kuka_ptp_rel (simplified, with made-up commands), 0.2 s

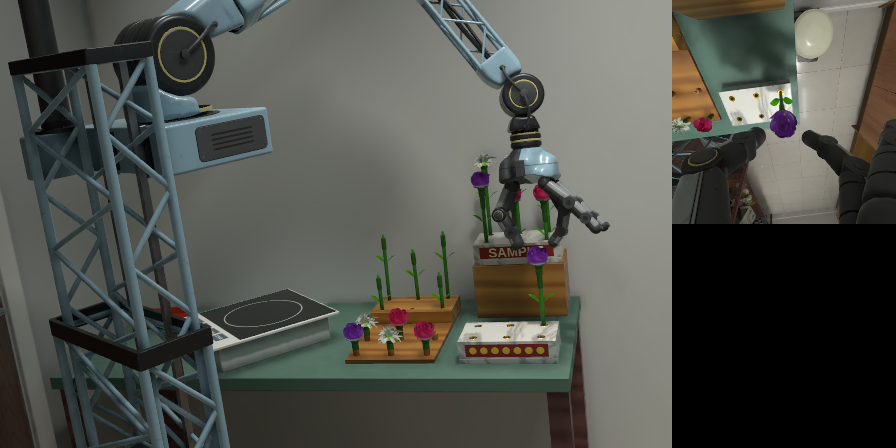R joints 2 62 -30 99 31 33 23, 631 -310 229, -15 -13 -98, 36 -93 7, 48, tips 0 -37 176, 30 125 157, 0 35 178, -30 124 157. Torso joints 846. Camera -715 -1321 666, 63 75 -21, 74 -66 -13

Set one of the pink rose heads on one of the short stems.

PTP_REL {A1 -2.32, A2 -1.89, A3 -0.70, A4 4.11, A5 0.55, A6 -1.40, A7 1.92}
GRIP(59.5)
SET_thumb({thumb_x 0.0, thumb_y -4.4, thumb_z 0.0})
SET_middle({middle_x 0.0, middle_y 4.4, middle_z 0.0})
